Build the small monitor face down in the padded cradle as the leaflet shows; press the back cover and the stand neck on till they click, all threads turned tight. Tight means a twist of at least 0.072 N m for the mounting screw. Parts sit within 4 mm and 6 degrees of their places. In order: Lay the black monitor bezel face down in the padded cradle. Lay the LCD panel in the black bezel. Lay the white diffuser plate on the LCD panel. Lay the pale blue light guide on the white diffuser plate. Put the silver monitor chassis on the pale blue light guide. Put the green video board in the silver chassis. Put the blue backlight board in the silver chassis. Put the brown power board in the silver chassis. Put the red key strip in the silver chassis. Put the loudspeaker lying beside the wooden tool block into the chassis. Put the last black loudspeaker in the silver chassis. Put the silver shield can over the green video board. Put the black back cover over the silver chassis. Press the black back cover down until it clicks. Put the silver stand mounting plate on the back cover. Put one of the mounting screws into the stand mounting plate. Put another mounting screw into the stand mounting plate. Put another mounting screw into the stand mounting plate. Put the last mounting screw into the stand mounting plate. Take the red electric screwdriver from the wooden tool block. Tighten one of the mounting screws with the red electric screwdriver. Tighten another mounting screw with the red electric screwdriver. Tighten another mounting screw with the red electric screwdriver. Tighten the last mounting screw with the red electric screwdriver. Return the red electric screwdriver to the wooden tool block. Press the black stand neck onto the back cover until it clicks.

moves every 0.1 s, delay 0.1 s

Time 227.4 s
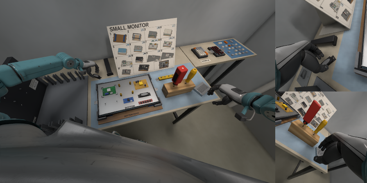C559 R599611307497599517484483597033t515523625i521572625m504571625e634556210 L424636370499600500460500408033t515477624i521429625m504429625e385558288 E516558

L500512500
L500509500
hold
L500501500
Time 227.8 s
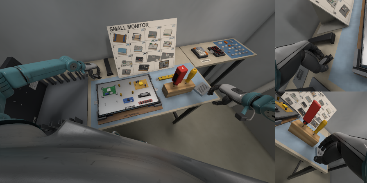C559 R599611307497599517484483597033t515523625i521572625m504571625e634556210 L424640370499600500460500409033t515477624i521429625m504429625e386561289 E516558

hold
Lt500495500i500505500m500505500
hold
Lt500495500i500506500
Lt500496500i500506500m500505500
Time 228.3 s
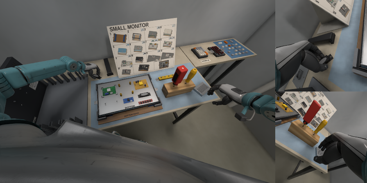C559 R599611307497599517484483597033t515523625i521572625m504571625e634556210 L424640370499600500460500409025t515473624i521433626m504433625e386561289 E516558

Lt500496500i500506500
Lt500496500i500506500m500505500
Lt500501500i500501500m500505500
Lt500498499i500503499m499500500
